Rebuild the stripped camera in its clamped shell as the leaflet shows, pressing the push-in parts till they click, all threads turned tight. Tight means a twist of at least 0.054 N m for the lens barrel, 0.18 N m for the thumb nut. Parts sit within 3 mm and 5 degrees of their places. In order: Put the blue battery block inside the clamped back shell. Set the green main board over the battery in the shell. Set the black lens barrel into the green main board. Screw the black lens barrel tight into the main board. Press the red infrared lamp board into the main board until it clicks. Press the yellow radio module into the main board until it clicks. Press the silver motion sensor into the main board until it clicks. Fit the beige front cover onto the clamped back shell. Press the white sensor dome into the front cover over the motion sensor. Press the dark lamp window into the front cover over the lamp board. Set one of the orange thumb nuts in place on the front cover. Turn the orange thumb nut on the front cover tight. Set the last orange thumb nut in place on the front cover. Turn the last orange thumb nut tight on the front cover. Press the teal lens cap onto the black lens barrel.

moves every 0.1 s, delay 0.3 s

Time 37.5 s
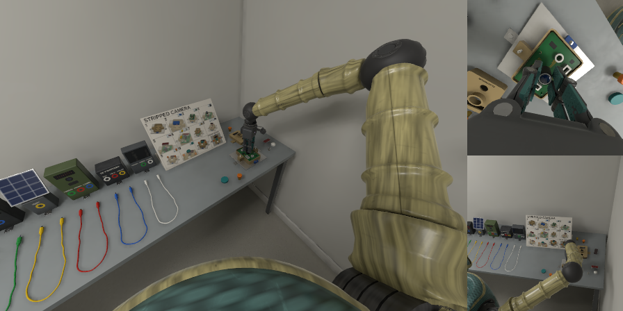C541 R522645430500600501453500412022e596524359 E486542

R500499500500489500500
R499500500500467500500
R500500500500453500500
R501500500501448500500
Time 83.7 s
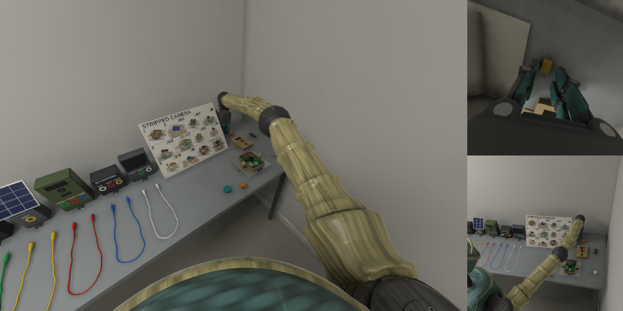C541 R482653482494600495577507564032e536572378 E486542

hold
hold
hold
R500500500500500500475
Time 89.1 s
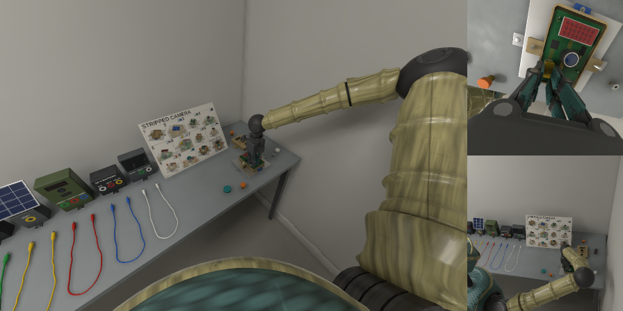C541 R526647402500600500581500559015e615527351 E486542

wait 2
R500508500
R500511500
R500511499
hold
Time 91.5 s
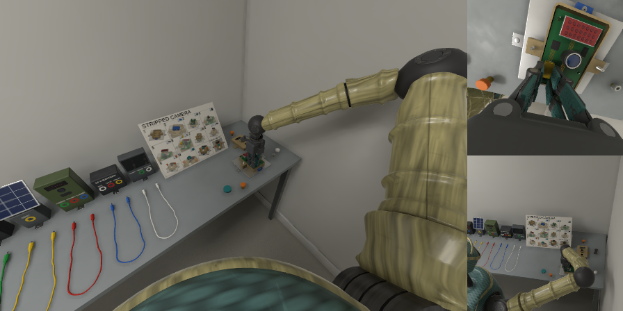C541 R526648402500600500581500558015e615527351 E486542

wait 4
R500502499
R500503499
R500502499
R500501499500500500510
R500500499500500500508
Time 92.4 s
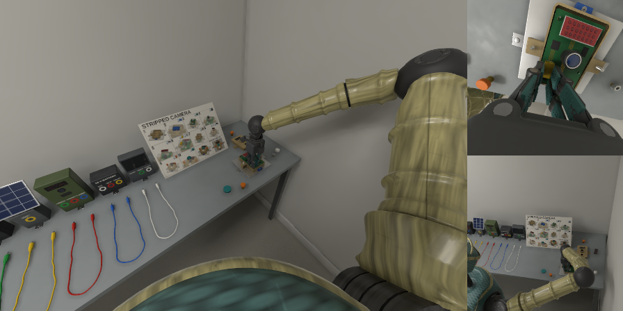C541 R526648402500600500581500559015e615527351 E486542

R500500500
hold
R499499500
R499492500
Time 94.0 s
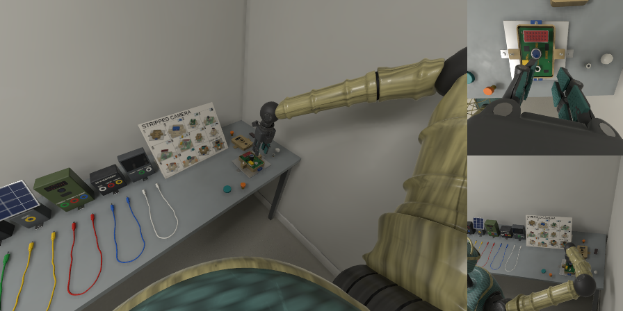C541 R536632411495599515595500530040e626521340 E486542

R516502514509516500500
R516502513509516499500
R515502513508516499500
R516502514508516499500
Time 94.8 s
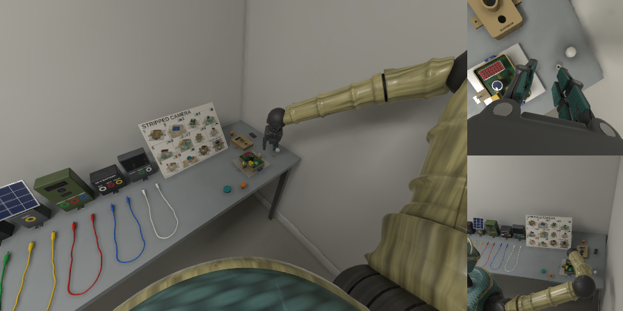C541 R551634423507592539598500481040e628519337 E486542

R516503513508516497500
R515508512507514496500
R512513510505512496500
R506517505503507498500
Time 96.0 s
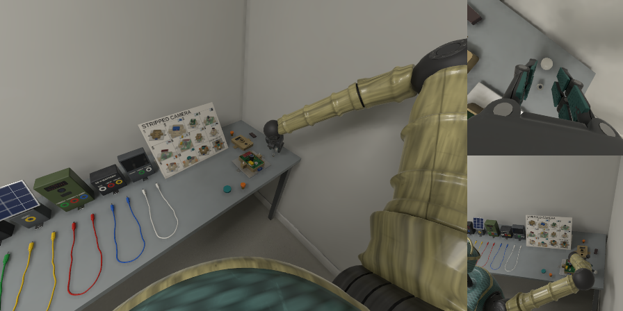C541 R563645433531582548584500446040e619522346 E486542

R499504500
R499510500
R500515500
R500517499
R500514499
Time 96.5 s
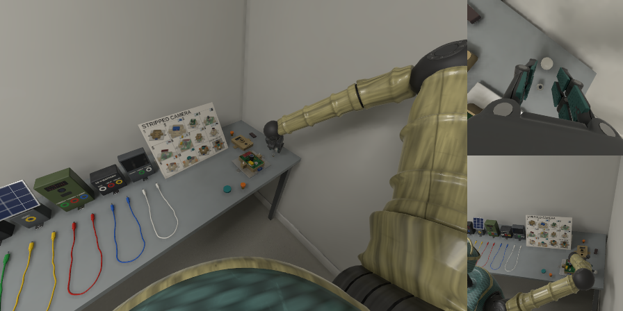C541 R563646433531582548584500446040e618523347 E486542

R499508500
R499503500
hold
hold
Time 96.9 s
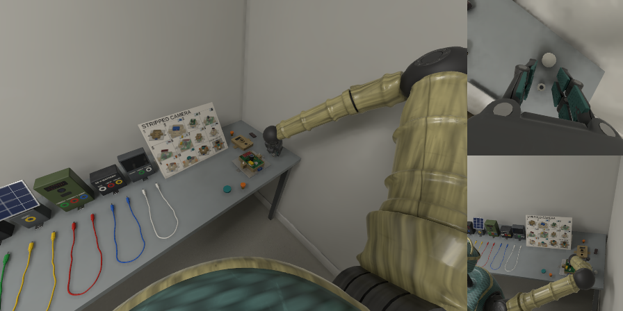C541 R563653433531582548584500446040e617526349 E486542

R500500499500500499467
R500498499
R499491500
R499482499
R497468497500501500500
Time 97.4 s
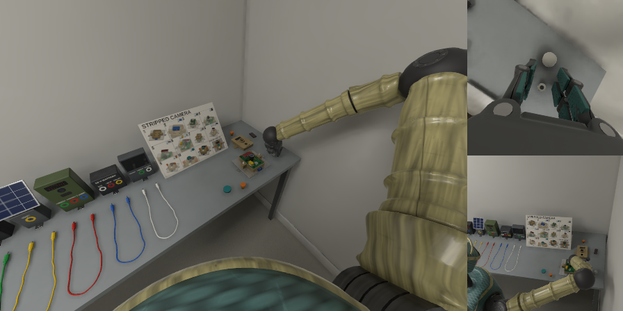C541 R563654433531582548584500446037e616527350 E486542

R493458494
R480464485500503500500
R468476475500505500500
R461486470500506499500
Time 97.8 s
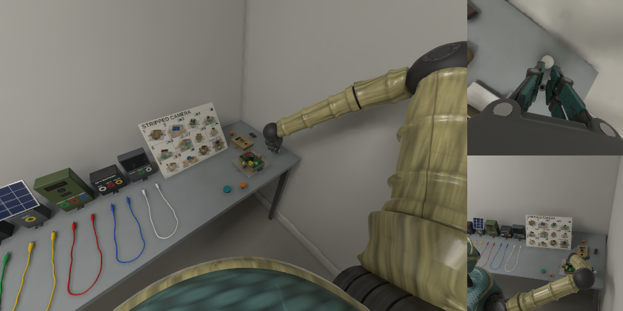C541 R563646432532582548584500445014e618522347 E486542

R459490469499506500500
R458493467499506500500
R460496469500506500500
R471507478500504500500
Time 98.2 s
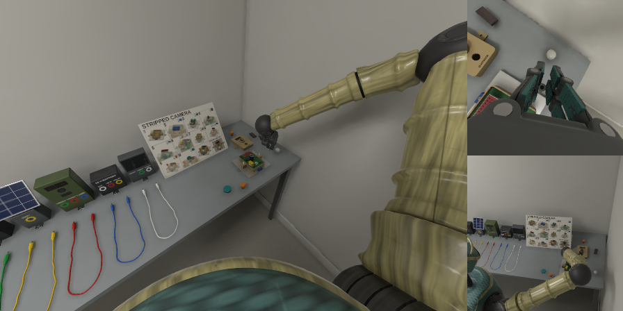C541 R553635425534582547581500441014e612514345 E486542

R483518487499503500500
R493520494
R498515499
R500510499
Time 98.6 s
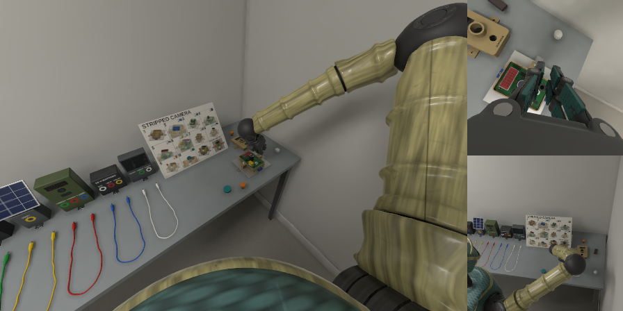C541 R535633411538581544575500434014e600510350 E486542

R500508499
R499505500
hold
hold
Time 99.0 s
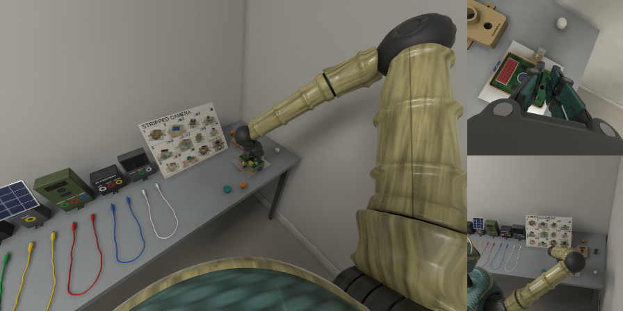C541 R533640409539582542574499433014e596513354 E486542

hold
hold
hold
hold
hold
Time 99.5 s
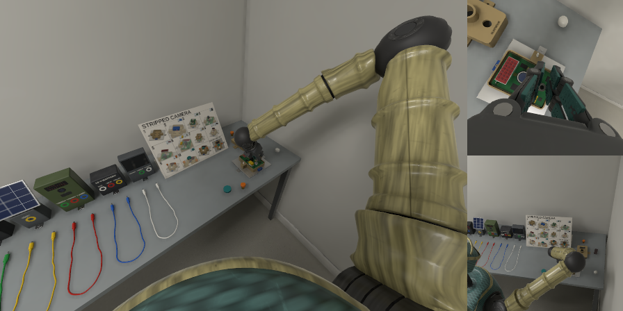C541 R533641409539582542574499433014e595514354 E486542

hold
R501503500
R501506501
R501506501
R500505500
R500504499
R500504500
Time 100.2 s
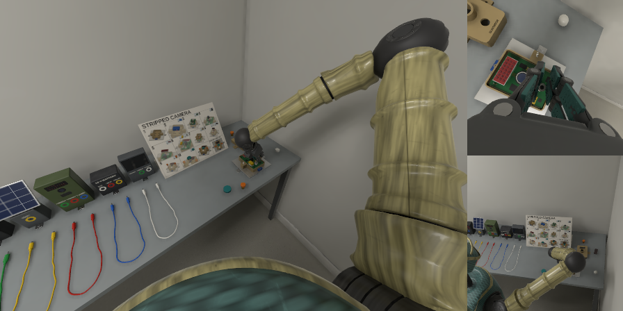C541 R533643410539582542574499433014e595515355 E486542

R500503500
hold
hold
hold
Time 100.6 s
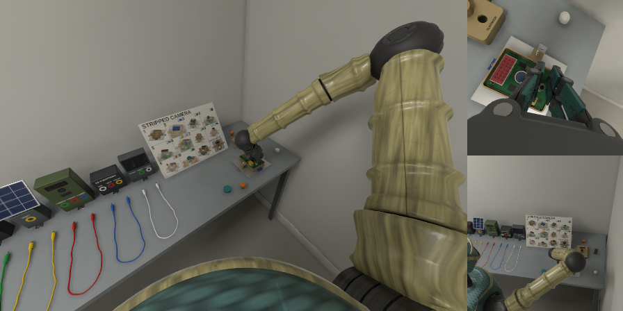C541 R534645410539582542574499433014e595516356 E486542

R499503500
R499506500
R500509500
R500512500
R500515500
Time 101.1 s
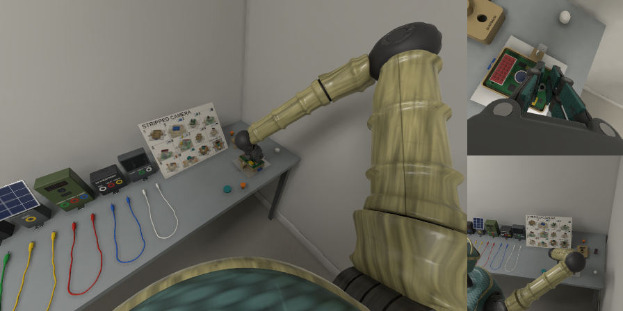C541 R533646410539582542574499433014e595517356 E486542

R500517500
hold
hold
R501509501
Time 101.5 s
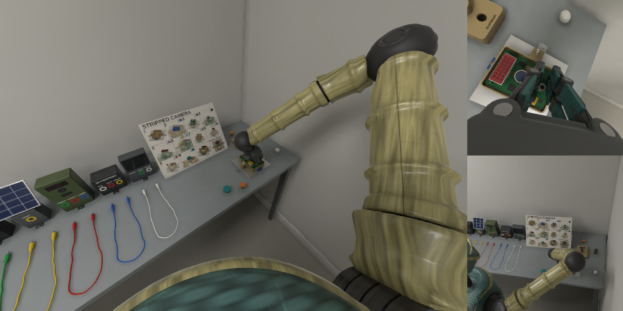C541 R533647410539582543574500433015e594517357 E486542

R501504501
R501500501
R501496500
R500495500501500500500
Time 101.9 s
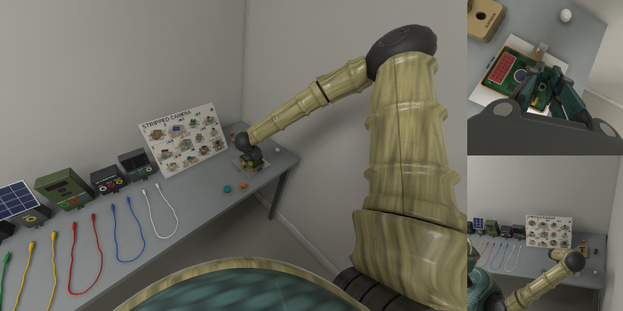C541 R533647410539582542574500433015e594517357 E486542

hold
hold
R500499500
hold
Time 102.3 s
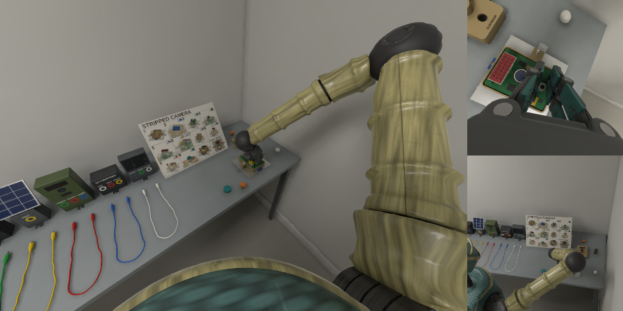C541 R533646410538582543574500433015e595517356 E486542

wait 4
R500502500
R500504500
hold
R500501500500500500510
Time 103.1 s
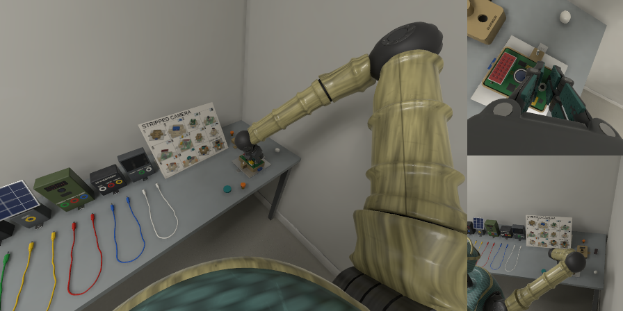C541 R533646409538582543574500433015e595517356 E486542

R500500500500500500507
hold
hold
R500499500
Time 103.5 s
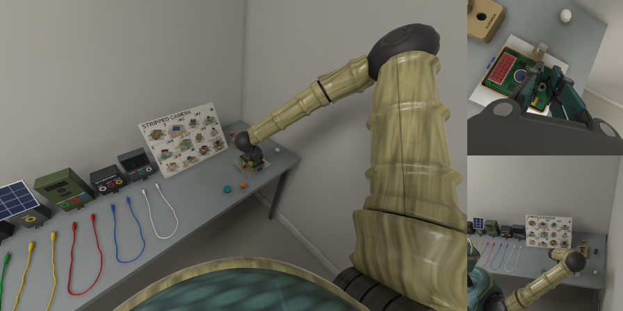C541 R533647410538582543574500433021e595517356 E486542

R500492500
R500482500
R498467504500498500500
R495459511500495500540
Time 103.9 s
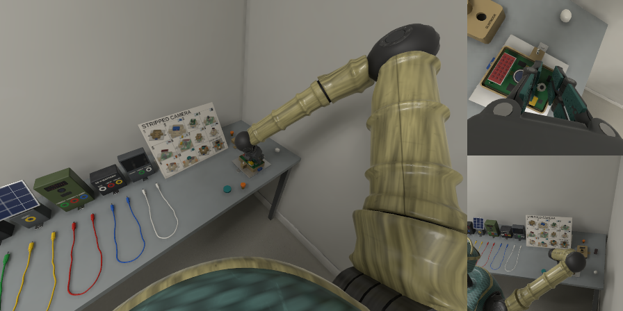C541 R534647410538582543574500433022e595517356 E486542

R489470527500490500500
R485487542500485499500
R482498550501482499500
R481501551501481500500
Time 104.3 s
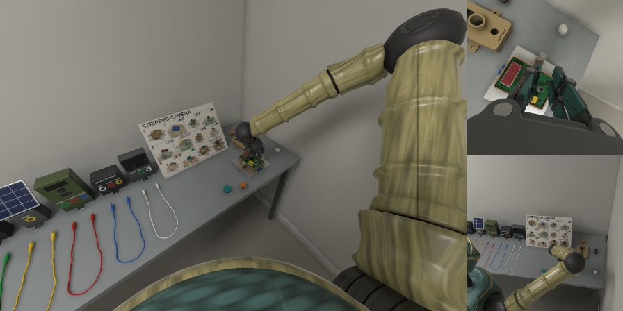C541 R533634412537582544577500436023e598511351 E486542

R481502550501481500500
R481502551501481500500
R481503551501481501500
R482503550501481501500
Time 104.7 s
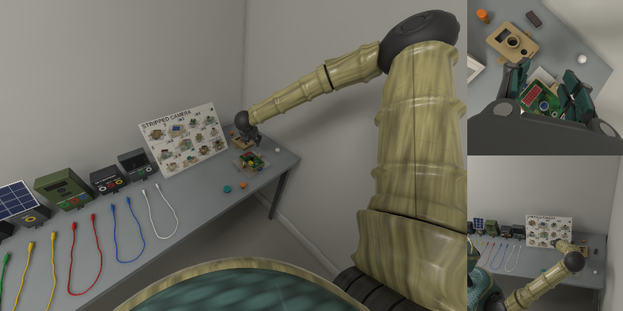C541 R525631432525582552590499457062e595513353 E486542

R484507546502482500500
R485511540502484500500
R490517524501490501500
R496520508
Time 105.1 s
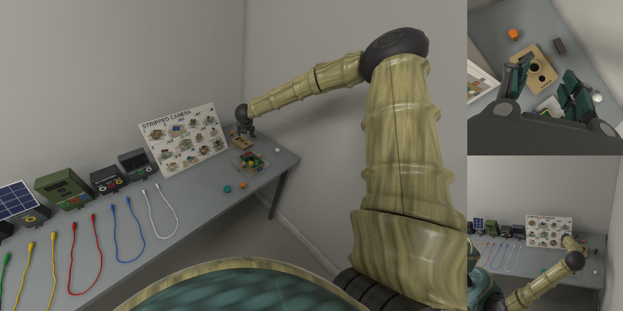C541 R517632455510582557599499484062e591520359 E486542

R500517500
R500509500
R500504500
hold
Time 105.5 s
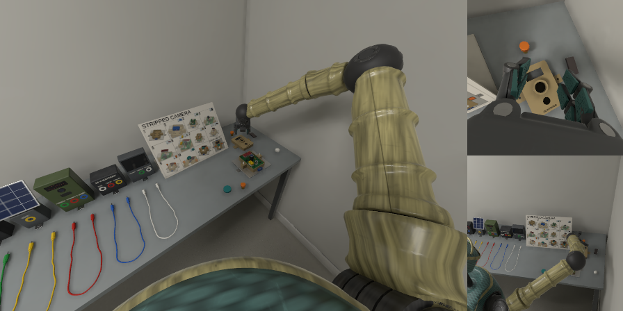C541 R513639466501581558600500499062e588527363 E486542

R500500499
hold
hold
hold
R501505500
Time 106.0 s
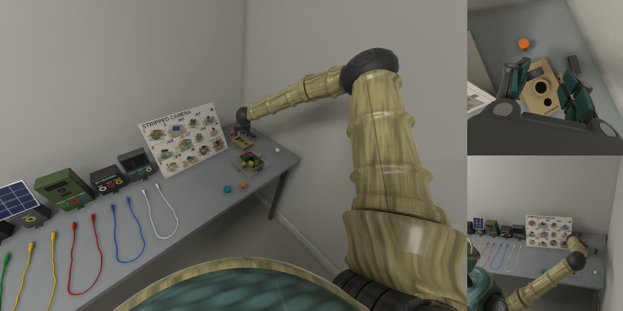C541 R513641466500581559600500499062e588529364 E486542

R502511500
R501516500
R500517500
R500514500
R500509500
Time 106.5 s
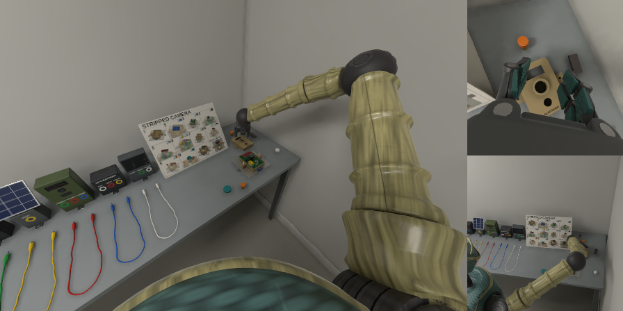C541 R514644466500581559600500499062e588530365 E486542

hold
R500501499
hold
hold
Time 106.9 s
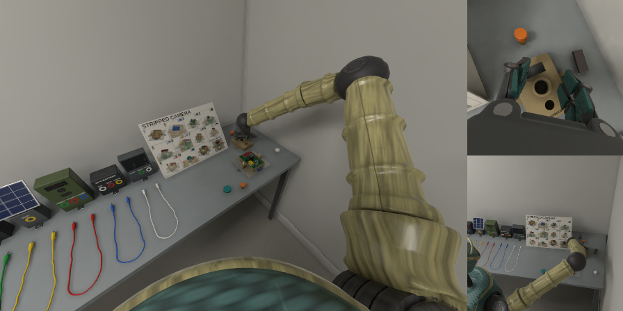C541 R514650466500581559600500499062e587533366 E486542

R499499500500500499464
R499498500
R499491500500500500500
R500482499
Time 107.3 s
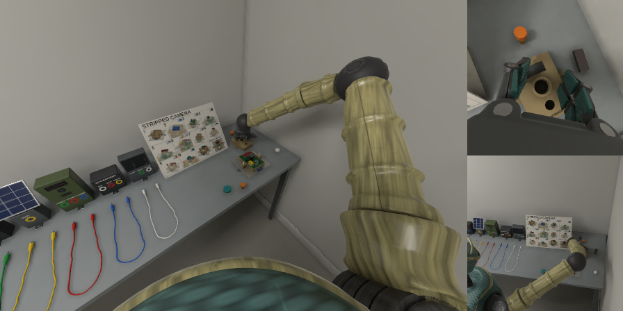C541 R514650466500581559600500499062e587534366 E486542

R500468498
R501458494
R504461479500501500500
R508472464
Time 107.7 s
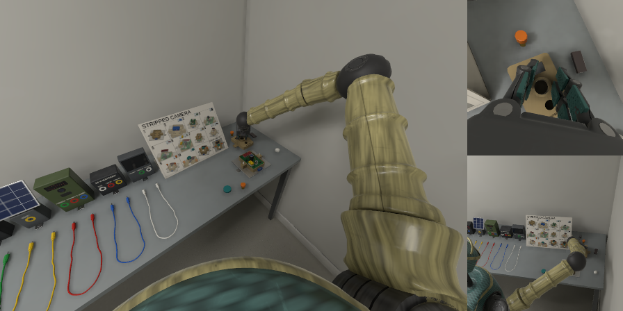C541 R514646466501581559600500499036e587531365 E486542

R511484455500501500500
R512492451500502500500
R512495449
R511495449499502499500
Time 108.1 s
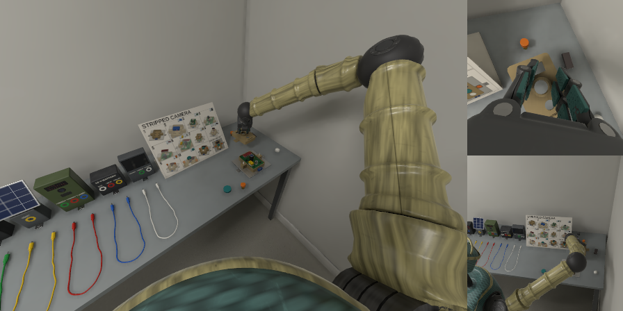C541 R515632460501581559600500498036e595521358 E486542

R512495448
R511497451499502500500
R508503462499502500500
R506510475
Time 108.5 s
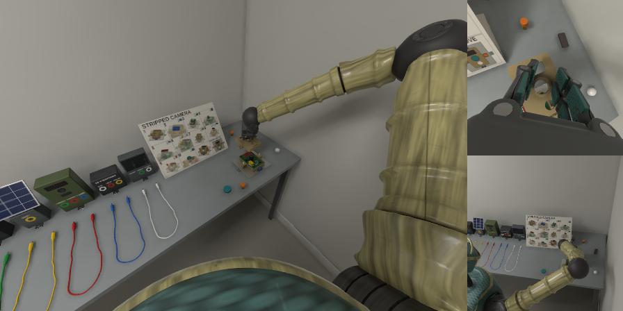C541 R521628438502580560600500496036e606515349 E486542

R502514488
R500514496
R500511499
R500508500
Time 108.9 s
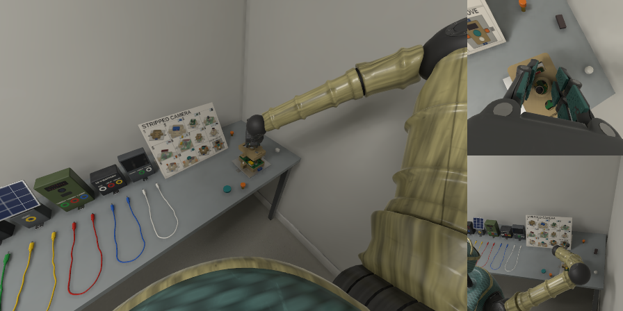C541 R525628419504581559600500494036e613513344 E486542

R499504500
hold
hold
hold
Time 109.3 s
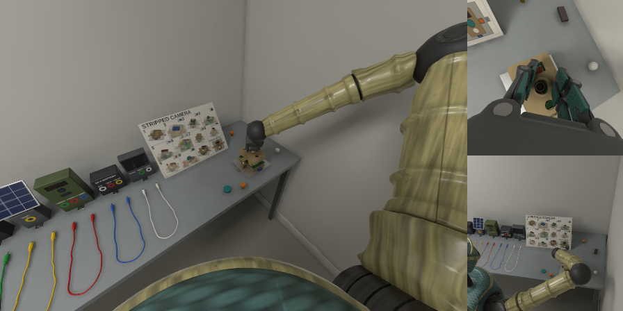C541 R526634418504581559600500494036e613516346 E486542

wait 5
R500503500
R501506501500501500500
R500507501
R500507500
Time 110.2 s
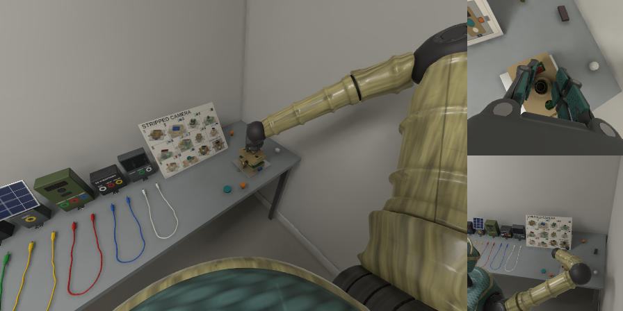C541 R525634418504581559600500494036e613516346 E486542

R499506499
R500506499
R500507500
R500507500
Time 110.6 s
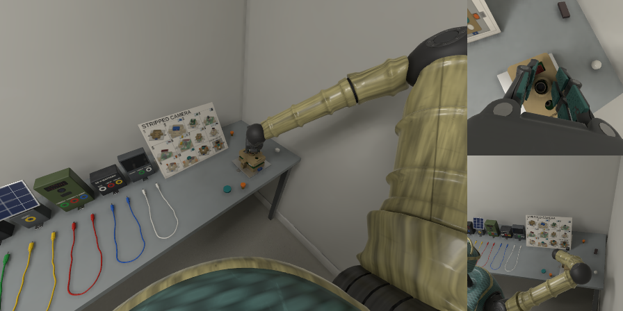C541 R526637418504581558600500493036e612518348 E486542

R499507499
R499506499
hold
R500502500
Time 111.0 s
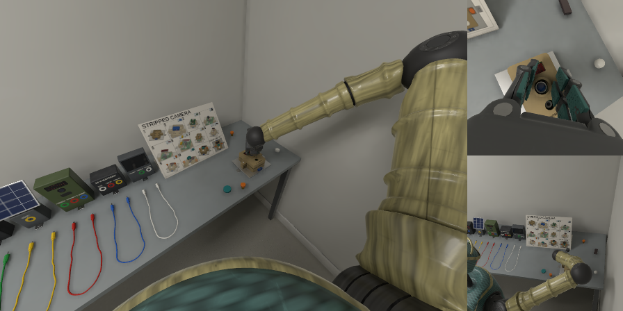C541 R526640418504581558600500493036e612520349 E486542

hold
hold
R500502500500500500511
hold
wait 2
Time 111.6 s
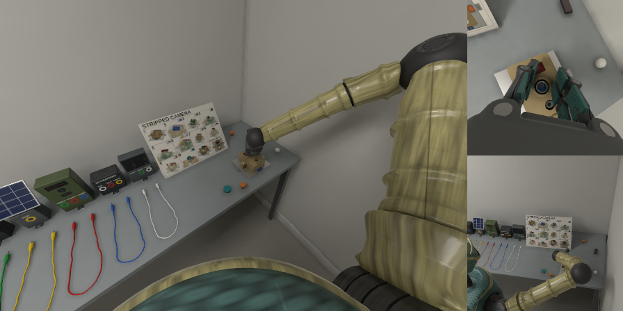C541 R526641418504581559600500493036e611520350 E486542

R499495499
R499487499
R506479504500502500500
R518473511500506500500
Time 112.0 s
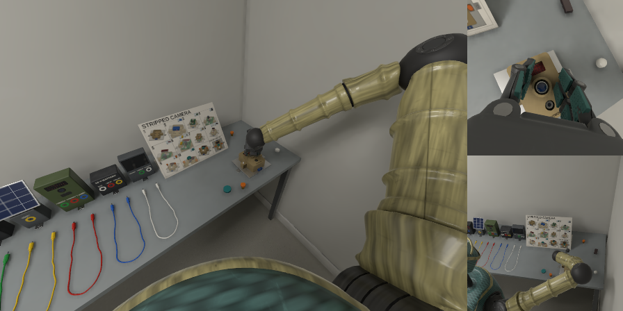C541 R526642418504581559600500493047e611521350 E486542

R531478518500511500507
R540493524500514500500
R545504528500515500500
R546507529500516500500
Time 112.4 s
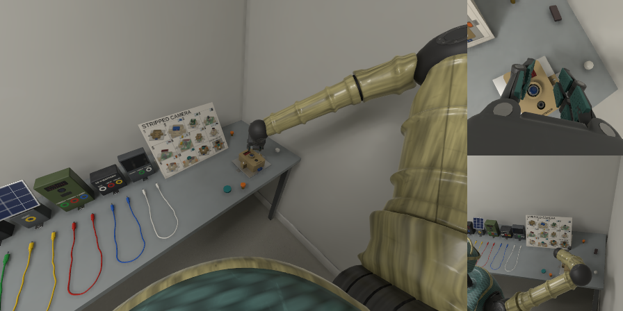C541 R531632421508581558599500487047e614517346 E486542

R546506528501517499500
R546506527501517499500
R543509526500515499500
R540512524500514500500
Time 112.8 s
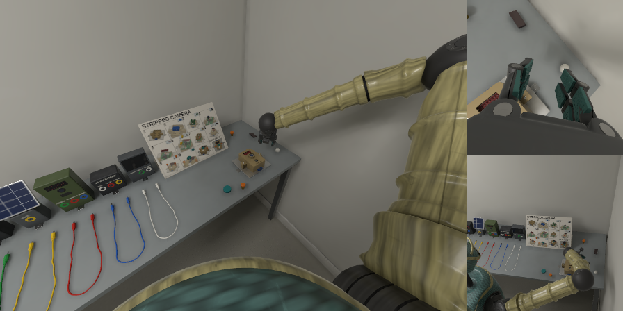C541 R551634433521581555593500464054e620519343 E486542

R529516517500510500500
R513520507500505499500
R502518501
R498512499501500500500
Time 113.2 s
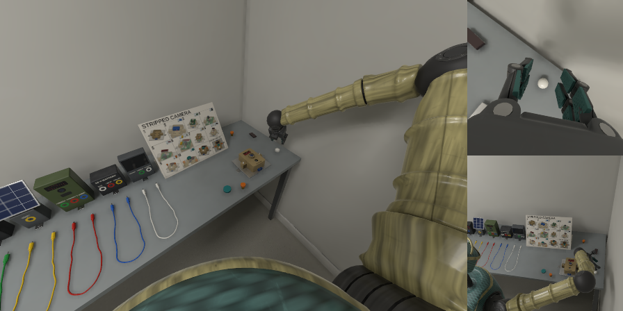C541 R570638444533581548583500444054e621524345 E486542

R499505499
hold
hold
hold
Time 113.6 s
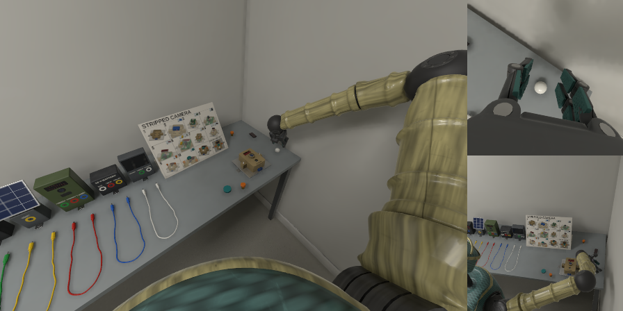C541 R571645445534581548581500442054e620527348 E486542

hold
R500505499
R500511499
R500516500
R500517500
